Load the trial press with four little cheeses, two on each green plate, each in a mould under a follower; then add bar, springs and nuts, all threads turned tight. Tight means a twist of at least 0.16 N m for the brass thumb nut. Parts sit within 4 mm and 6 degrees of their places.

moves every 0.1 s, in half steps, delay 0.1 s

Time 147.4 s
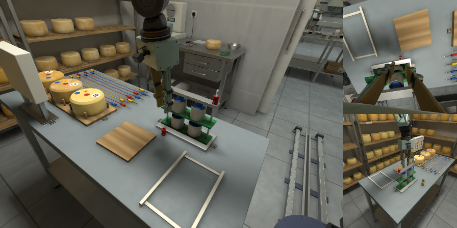C534 R503591390513599508443501582039e586438358

R499582498
R502564499
R500536500
R500518500
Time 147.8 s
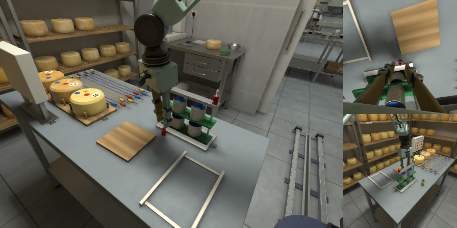C534 R503607389512599508443500582039e580446359

hold
hold
hold
hold
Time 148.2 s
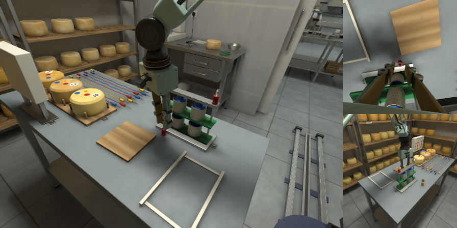C534 R503608389511599508443500582039e580447359

hold
R500506500
R500512500
R500520500
R500526500
R500530500
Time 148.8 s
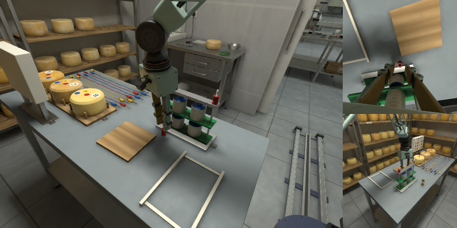C534 R503611389511599508443500582039e578449360

R501530502
R500520500
R500512500500500500500
hold
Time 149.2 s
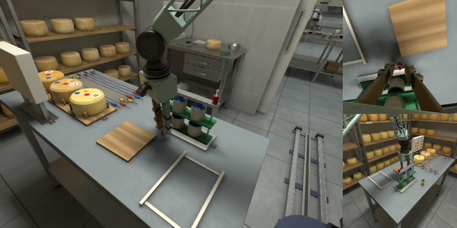C534 R503616390511599508443500582039e577452360

hold
R500500500500500500476
hold
hold
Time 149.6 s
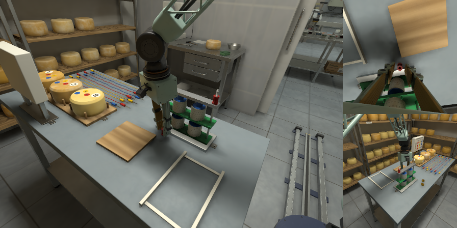C534 R503616389511599508443500582039e576452360

hold
hold
hold
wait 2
R500492500
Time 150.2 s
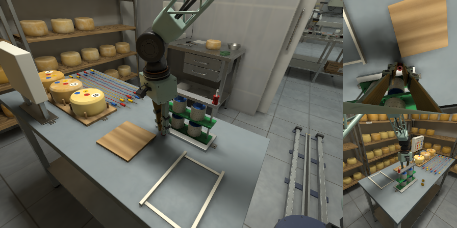C534 R503617389511599508443500582020e576452360

R500482500
R500462500
R500442500
R500420500
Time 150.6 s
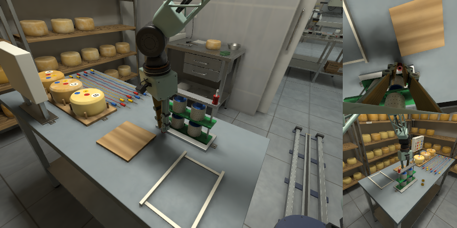C534 R503609389511599508442500582020e579448359

R500404500
R500394500
R500390500
R500388500
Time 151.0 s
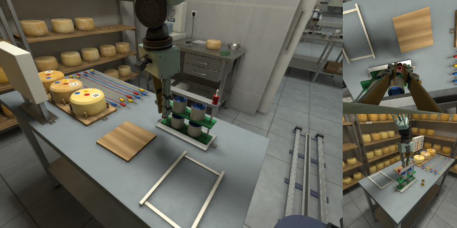C534 R503591389510599508442499582020e585439358

R500390500
R501392504
R503398512
R506412530
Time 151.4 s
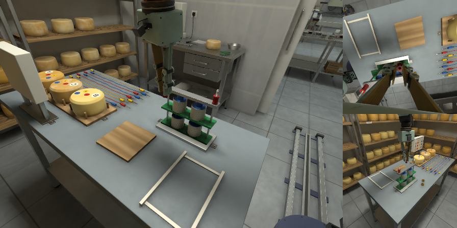C534 R503565390511599508442499582020e595427356

R507426550
R512448567
R513466573
R512486561
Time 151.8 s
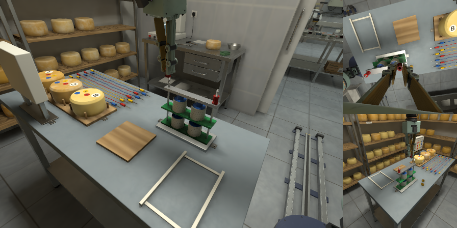C534 R505553402511599507442501582020e599425361

R509500541
R503506520
R500506506
hold
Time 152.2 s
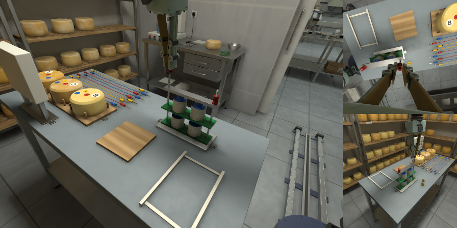C534 R506553408511599507443500582020e600426364

hold
hold
hold
R500502500
hold
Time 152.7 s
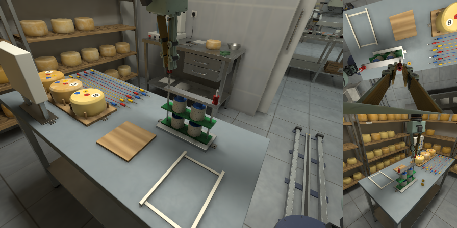C534 R506553408511599508443500582020e599426364

hold
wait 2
R500504500
R500510500
R500516500
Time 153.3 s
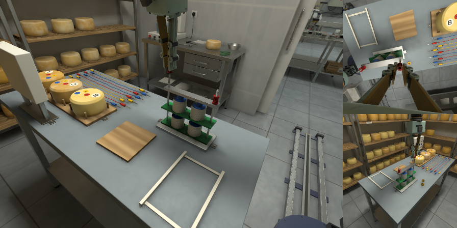C534 R506554408511599508443500582020e599426364

R500520500500498500500
R500524500
R500526500
R500526500
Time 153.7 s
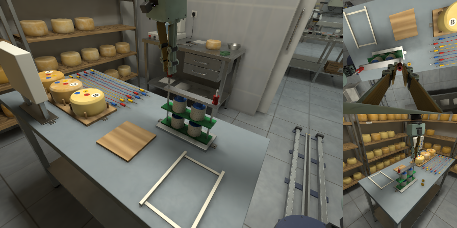C534 R506559408512599508442500581020e598428365

R500524500
R500524500
R500524500
R500524500
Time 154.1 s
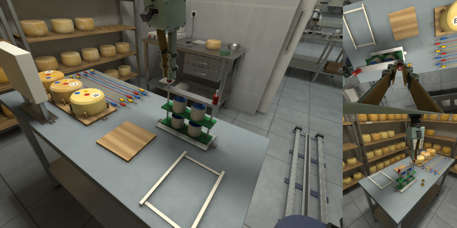C534 R506564408512599508442500581020e596429365

R500524500
R500520500
R500514500
R500508500
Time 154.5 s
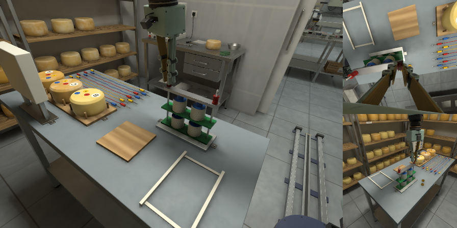C534 R506568408512599508442500581020e595431365

hold
R500500500500500500511
hold
hold
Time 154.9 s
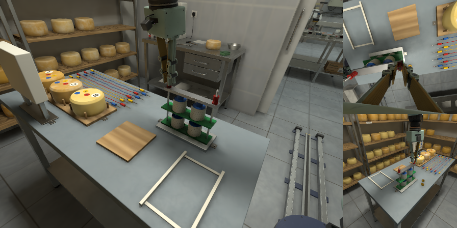C534 R506569408512599508442500581024e595431366

hold
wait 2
R500488500
R502476501
R510460508499500502500
